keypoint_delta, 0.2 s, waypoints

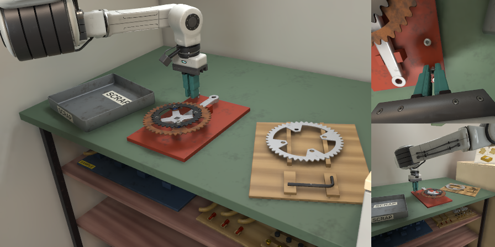R -26 534 1157, 0 100 0, -78 0 62, 11. Base. Camera 575, -4 48 87, 100 9 0

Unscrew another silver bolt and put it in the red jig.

R500510500508500494492500506 B500500500
